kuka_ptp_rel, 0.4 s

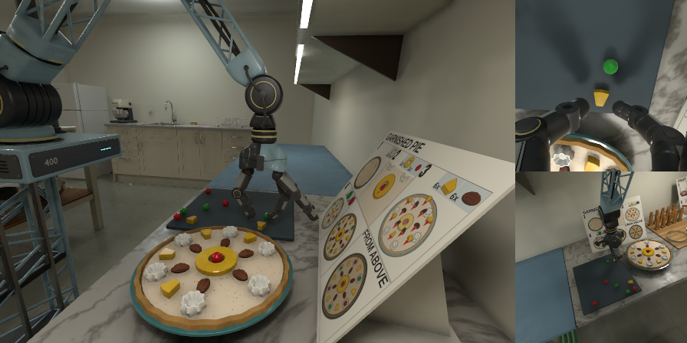R joints 5 38 0 106 0 36 0, 707 -60 59, 0 -1 -100, 100 -9 0, 29, tips 0 -27 176, 30 122 160, 0 25 178, -30 124 157. Torso joints 522. Camera 714 -603 305, -4 97 -25, 100 5 3

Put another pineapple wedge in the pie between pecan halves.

PTP_REL {A1 -0.09, A2 1.07, A3 -0.08, A4 -0.09, A5 0.08, A6 -0.93, A7 0.26}
GRIP(29.0)
